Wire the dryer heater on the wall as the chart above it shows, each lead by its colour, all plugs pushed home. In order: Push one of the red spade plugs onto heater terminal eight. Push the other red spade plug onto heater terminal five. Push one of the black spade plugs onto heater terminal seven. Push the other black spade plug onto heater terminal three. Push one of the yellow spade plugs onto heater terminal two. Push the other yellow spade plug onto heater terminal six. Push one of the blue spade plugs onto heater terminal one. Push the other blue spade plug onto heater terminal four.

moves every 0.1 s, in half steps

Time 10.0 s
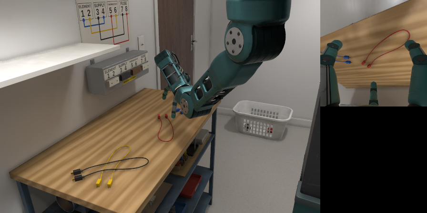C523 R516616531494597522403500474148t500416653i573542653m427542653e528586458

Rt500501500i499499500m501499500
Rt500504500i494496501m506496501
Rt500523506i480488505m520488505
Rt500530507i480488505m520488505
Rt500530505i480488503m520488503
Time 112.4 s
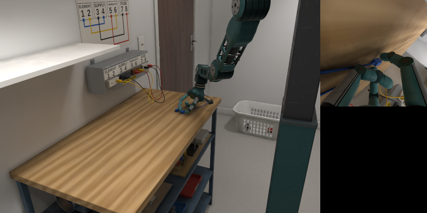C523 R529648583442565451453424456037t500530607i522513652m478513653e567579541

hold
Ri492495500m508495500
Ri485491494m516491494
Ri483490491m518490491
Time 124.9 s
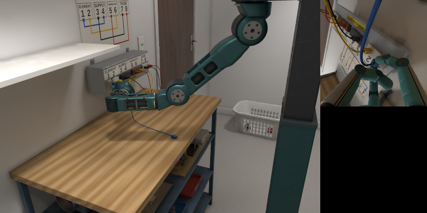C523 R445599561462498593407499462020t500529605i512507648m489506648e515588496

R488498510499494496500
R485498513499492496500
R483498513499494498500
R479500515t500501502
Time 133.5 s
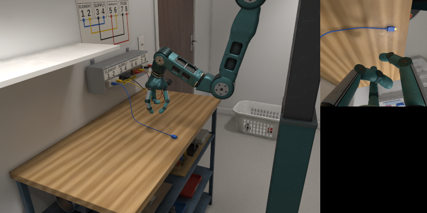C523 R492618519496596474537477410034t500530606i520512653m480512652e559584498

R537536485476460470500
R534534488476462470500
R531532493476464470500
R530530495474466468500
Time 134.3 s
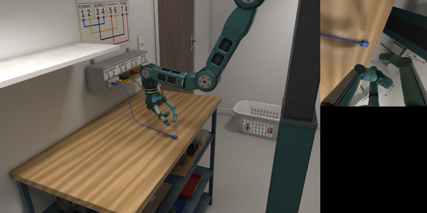C523 R507632516554570453552429453034t500530606i520512653m480512652e546579506

R509534502492492494500
R506520498498498499500
hold
hold
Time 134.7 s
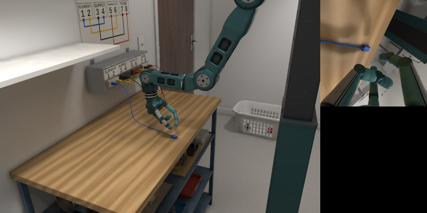C523 R508635516556568452552427456034t500530606i520512653m480512652e544578507

hold
R499516504504504499500
R502534506508508498500
R502546506510508497500
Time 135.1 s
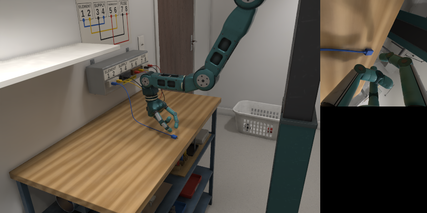C523 R508639516555569453550428453034t500530606i520512653m480512652e544578507

R502550506510508497500
R501540504
R501526502
hold
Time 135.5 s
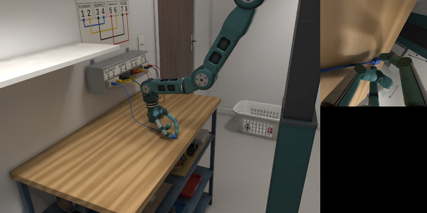C523 R508648517554570453547429448034t500529606i520512653m480512652e543577508

R500502500
hold
hold
Ri488493498m512493498
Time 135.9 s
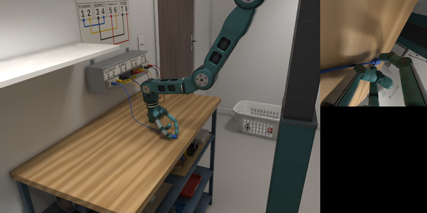C523 R508648517554570454548429448034t500530606i520512653m480512652e543577508

Ri483490491m517490491
Ri483490490m517490490
Ri483490489m517490489
Ri483490489m517490489
hold
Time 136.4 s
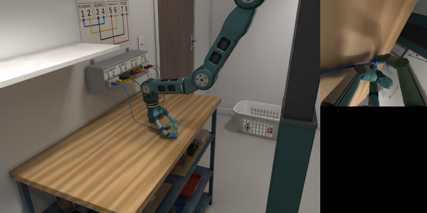C523 R508648517554570454548429448024t500530606i513508650m487508650e543577508

hold
hold
Rt500500499
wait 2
R500488500
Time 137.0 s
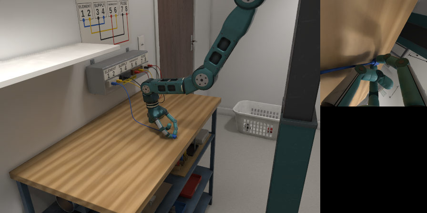C523 R508648517554570454548429448024t500530605i513508650m487508650e543577508

R501474502500502500500
R501456504503512503500
R500442508504526505500
R500446515502540508500
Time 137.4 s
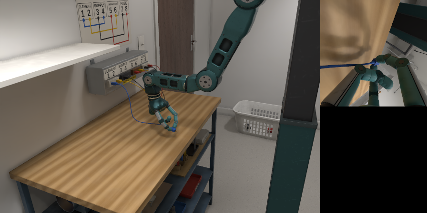C523 R508638518545573449542432440024t500529605i513508650m487508650e547579507

R501460516503548510500
R499468519503552511500
R500470521503552511500
R501472523503552510500
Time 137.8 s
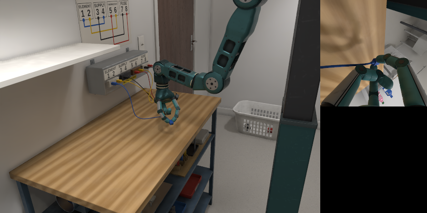C523 R507631522516577439522437426024t500530605i513508650m487508650e554582507

R501472523503552510500
R500472527503552510500
R500472529501552510500
R497472532501552510500
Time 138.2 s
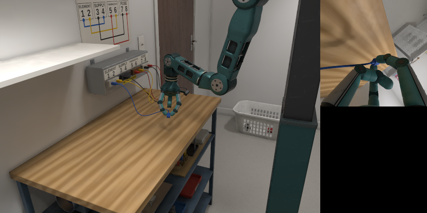C523 R506624528485578440496439421024t500530605i513508650m487508650e561583506

R496472535500550508500
R495468539499550511500
R494466543500552513500
R495462547500550513500
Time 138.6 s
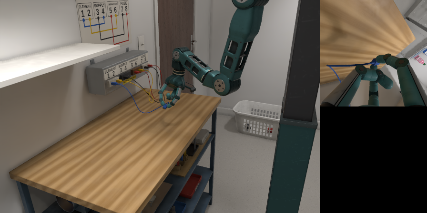C523 R504617538457576451471437428024t500529605i513508650m487508650e564584506

R496458549500550513500
R496454551500550515500
R495452554501550516500
R494450556499550517500
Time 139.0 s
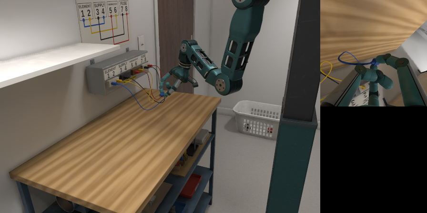C523 R502607550434570472454433442024t500530605i513508650m487508650e566584507

R492452559496550516500
R489454562494550514500
R483458563489550514500
R474464568487550512500
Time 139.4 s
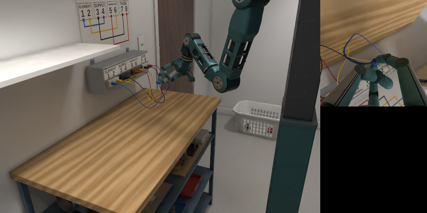C523 R499597564421561497444425466024t500529605i513508650m487508650e565583511

R465472571486550510500
R452480571483550507500
R443486569478550504500
R434492566477548499500
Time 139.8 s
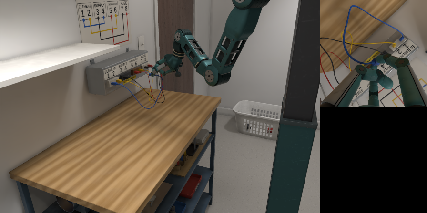C523 R488593580421558518441420499024t500530605i513508650m487508650e558579521

R426496560477548494500
R419498551479544492500
R418502541481538493500
R434516530488524495500
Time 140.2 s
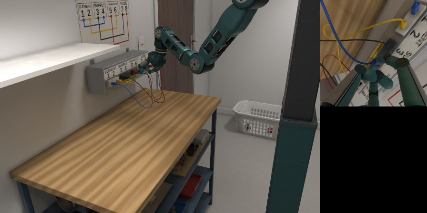C523 R472594591432566531441425529024t500530605i513508650m487508650e543568531

R452528523
R471524515
R484514509
R493506504
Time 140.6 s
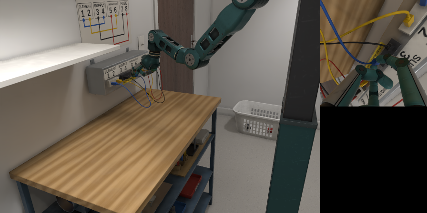C523 R466598594432567532441425531024t500529605i513508650m487508650e538564534

hold
hold
hold
hold
R494500502501500496500
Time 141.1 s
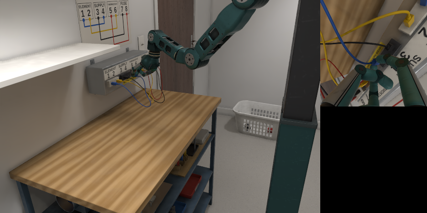C523 R465598594432566532441425530024t500530605i513508650m487508650e537563534

R488498502500498492500
R488498502
R491500505
R491500505
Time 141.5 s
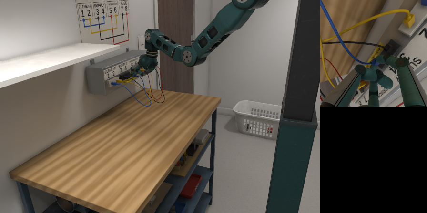C523 R463598595435569531438428530024t500529606i513508650m487508650e535560536

R491500505
R489500505
R487498506
R489500505
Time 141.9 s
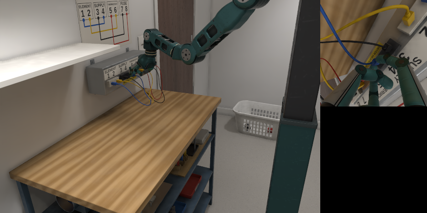C523 R462598596435569531438428530023t500530605i513508650m487508650e533559537

hold
hold
hold
hold
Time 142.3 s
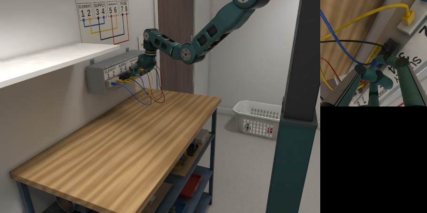C523 R462598596435569531438428530023t500530605i513508650m487508650e533559537

R490502503
hold
R487504504501502504500
R483504507504502507500
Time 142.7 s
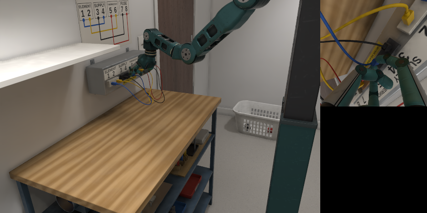C523 R461598596434568531439427530023t500529605i513508649m487508650e533559537

R479504508504502507500
R478504509t500500499
R474504510t500499500
Rt500500501
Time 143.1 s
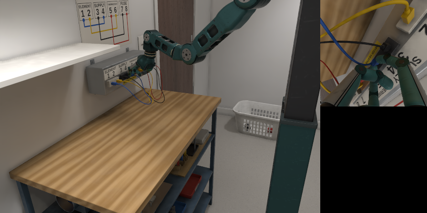C523 R460598596433566533441425530023t500529605i513508649m487507649e533559537

R485500506
R494502502500500500500
hold
hold
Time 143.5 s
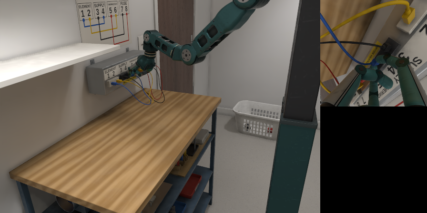C523 R460598596433566533441425530023t500529606i513508649m487508649e533559536

hold
hold
hold
hold
Rt500500499i508505498m492505498
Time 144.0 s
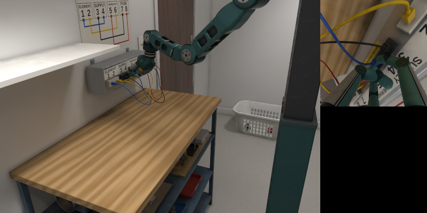C523 R460598596433566533441425530024t500530606i513508649m487508649e533559536

R492500502501500502500t500499500
R492500502t500500501m492505498
Ri510506501m490506501
Ri504502503m496502503
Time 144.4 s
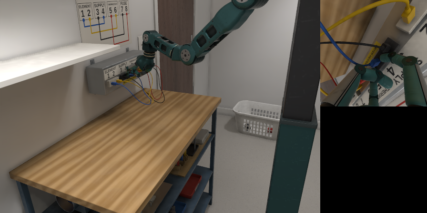C523 R459599597432566533441425530037t500529607i522513647m478513647e533559536

Ri501500504m500500504
Ri497499503
Ri498499502m502499502
hold
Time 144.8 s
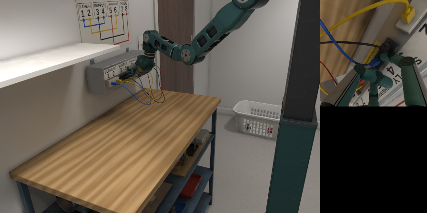C523 R459598597432566533442425530038t500530607i522513652m477513652e533559536

hold
Ri500500502
Rm500500501
R500500500
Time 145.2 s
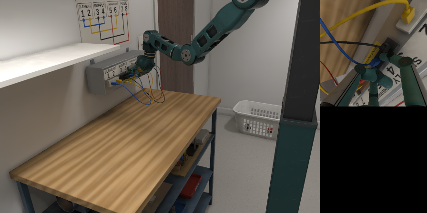C523 R459598596432566533442425530037t500530607i522512653m477513652e533559536

R508498498i500500502
R521496492i501500501
R539492482i500500499
R555488473
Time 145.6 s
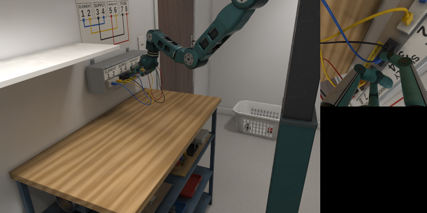C523 R464597595432566533441425530038t500530607i522513654m477513653e537563534

R572490468499498504500
R585494462498496509500
R597502461500492515500
R604506465502486520500
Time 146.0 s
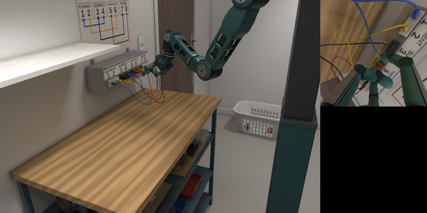C523 R484596586426560530447420527038t500530607i522513653m477513653e550574526

R606512491508482519500
R601520522512480511500
R592536542508488498500
R582548553501500489500
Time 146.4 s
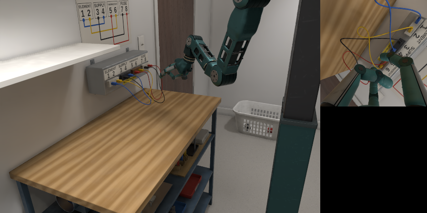C523 R503600589420554525449416517037t500530607i522513653m477513653e564580522

R569554557497512489500
R558550556498522492500
R540534542499520496500
R521518527501512498500
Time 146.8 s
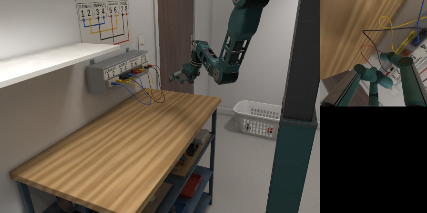C523 R516611601426559533447419525038t500530607i522513653m477513653e567579524

R508506512501506498500
hold
hold
hold
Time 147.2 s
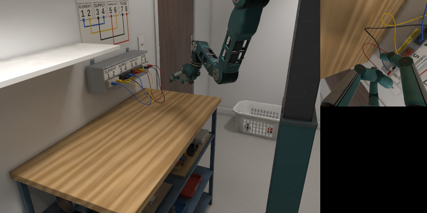C523 R517611602427559535447419526037t500530607i522513653m477513653e567579525

Rt500487521i495497500m506497500
Rt500451544i499500500m501499500
R500500500t500445540i505503500m495503500
Rt500452523i511507500m489507500
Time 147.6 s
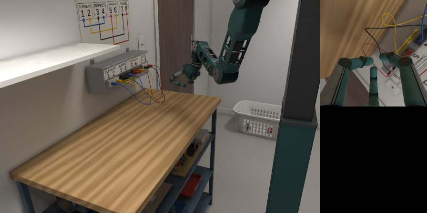C523 R517611602427559535447419526022t500491646i521512653m479512653e567579525

Rt500472506i515509500m485509500
Rt500478502i516509500m484509500
Rt500481500i516509499m484509499
Rt500479500i516509500m484509500
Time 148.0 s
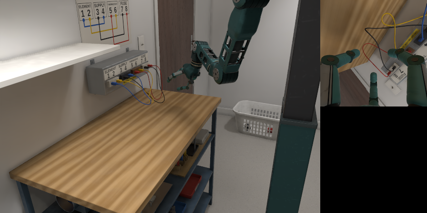C523 R517611602427559535447419526073t500456653i539522653m461523653e567579525

Rt500480500i516509500m484509500
Rt500484500i517510500m484510500
Rt500483499i516509499m484509499
Rt500482499i516509499m484509499
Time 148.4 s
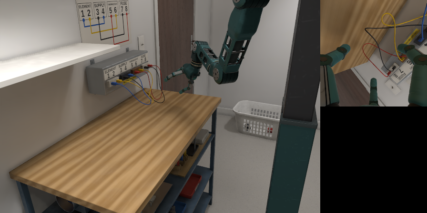C523 R517611602427559535447419526124t500430653i561535653m439535653e567579525

Rt500485501i514508500m486508500
Rt500492501
Rt500496501
Rt500497499
